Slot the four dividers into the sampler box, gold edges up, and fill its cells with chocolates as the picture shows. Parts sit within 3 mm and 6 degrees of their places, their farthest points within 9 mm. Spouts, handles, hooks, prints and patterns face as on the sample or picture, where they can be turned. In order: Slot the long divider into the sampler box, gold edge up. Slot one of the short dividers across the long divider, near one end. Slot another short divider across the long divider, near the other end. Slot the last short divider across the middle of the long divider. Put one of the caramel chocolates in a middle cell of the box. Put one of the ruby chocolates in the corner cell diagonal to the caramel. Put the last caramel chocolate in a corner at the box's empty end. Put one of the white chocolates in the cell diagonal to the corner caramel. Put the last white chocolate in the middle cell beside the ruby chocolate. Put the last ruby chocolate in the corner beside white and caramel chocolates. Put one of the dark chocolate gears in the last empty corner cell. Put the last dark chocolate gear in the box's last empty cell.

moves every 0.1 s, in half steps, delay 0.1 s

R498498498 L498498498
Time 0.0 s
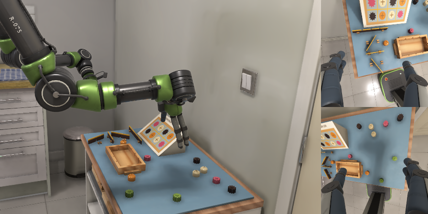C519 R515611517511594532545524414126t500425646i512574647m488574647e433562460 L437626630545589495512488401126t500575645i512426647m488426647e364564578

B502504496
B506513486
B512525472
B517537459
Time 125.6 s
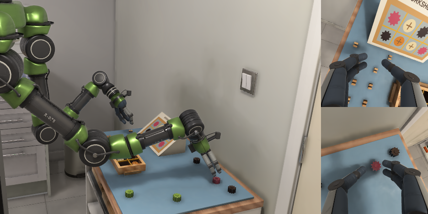C519 R560657537552585491511483402036t500472645i512526646m488526646e449625506 L468648634542589514559485421032t500525645i512476646m488476647e376653603

hold
hold
hold
hold
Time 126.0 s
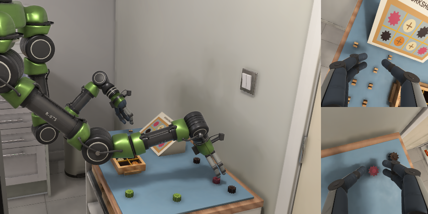C519 R562658536553585493515483403036t500472645i512526646m488526646e452623505 L468648634542589514559485421032t500525645i512476646m488476647e376653603

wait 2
R498512500500502500500
R498528500500504500500
R496536500
R496534500t500504500i500497500m500496500
R496524500500502500500t500505500i500496500m500495500
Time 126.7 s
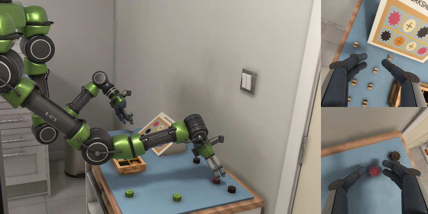C519 R562661536552585492513483402036t500472645i512526646m488526646e451623505 L468648634542589514559485421032t500525645i512476646m488476647e376653603

R498514500t500505500
Rt500505500i500496500m500495500
Ri500496500
Rt500502499i500499500m500498499
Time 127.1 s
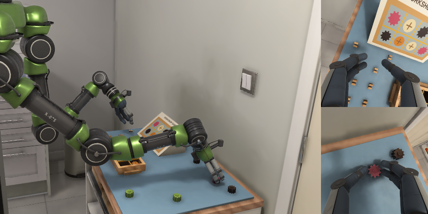C519 R562664536552585492512483402026t500478645i512522646m488521647e451624505 L468648634542589514559485421032t500525645i512476646m488476647e376653603

R498500498t500507497i500497499m500494498
Rt500512495i500493497m500490496
Rt500513495i500492497m500489496
R494488500i500493498m500487496
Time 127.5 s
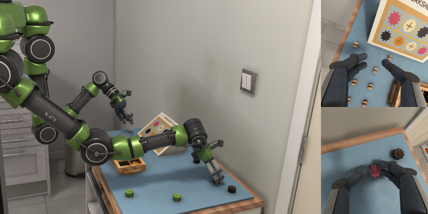C519 R562664536552585492512483402021t500481644i512517645m488521646e451624505 L468648634542589514559485421032t500525645i512476646m488476647e376653603

R488470500504498502500t500510497m500486496
R464454505510494506500m500485496
R430450511516488512500t500508498
R396456516520486514500t500507498i500500501m500487496
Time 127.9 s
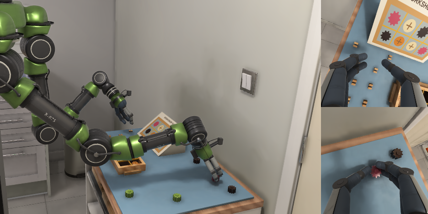C519 R559660537551586495514486402014t500484643i512511643m488521646e449626504 L468648634542589514559485421032t500525645i512476646m488476647e376653603

R372466519522484516500t500506499i500502501m500489497
R360474523520486514500t500504499i500503501m500491497
R353480525516488512500t500502500i500504502m500492498
R351486527512488510500t500501500i500504502m500493499
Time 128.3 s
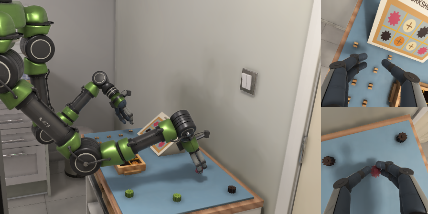C519 R543655539545589507522497402015t500483644i512512644m488520646e441633502 L468648634542589514559485421032t500525645i512476646m488476647e376653603

R351490527508490508500t500501500i500504501m500494499
R349492527506490504500t500501500i500504501m500496499
R349494529t500500499
R349496529500494498500t500499500i500503501m500497499
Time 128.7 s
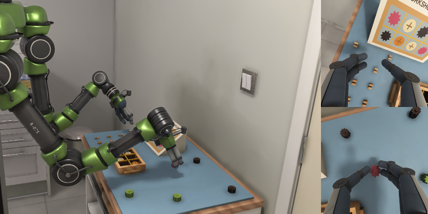C519 R519653544540590514527503404020t500481645i512517646m488520647e427642501 L468648634542589514559485421032t500525645i512476646m488476647e376653603

R349500529494494496500
R351502529488494492500t500504499i500499499m500496498
R355504527484496490500t500506498i500497499m500494498
R367504525480498486500t500507498
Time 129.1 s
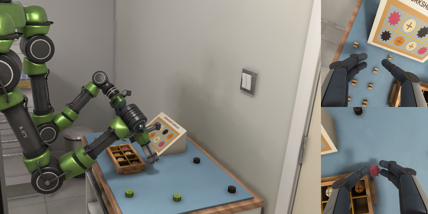C519 R496653548542590514531500405022t500480645i512519646m488519646e409649500 L468648634542589514559485421032t500525645i512476646m488476647e376653603

R386506522480498484500i500498499m500494498
R410506518480498484500m500493498
R432506513482498488500i500499500
R456504509488500492500t500504499
